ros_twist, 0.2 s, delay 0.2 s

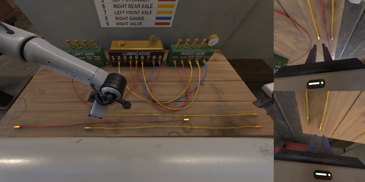R 318 -632 77, 3 -57 -82, 100 6 -1, 24. L 316 214 77, 5 58 -82, -100 8 0, 24. Base. Head 0 57. Camera 140 0 519, 54 0 -84, 0 -100 0

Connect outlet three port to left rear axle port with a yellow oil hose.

right_twist: {linear: {x: 0.000, y: 0.000, z: 0.000}, angular: {x: 0.00, y: 0.00, z: 0.00}}
right_gripper: {position: 0.024}
left_twist: {linear: {x: -0.002, y: 0.000, z: -0.001}, angular: {x: 0.00, y: 0.00, z: 0.00}}
left_gripper: {position: 0.024}
cmd_vel: {linear: {x: 0.000, y: 0.000}, angular: {z: 0.00}}
head: {pan: 0.00, tilt: 0.00}
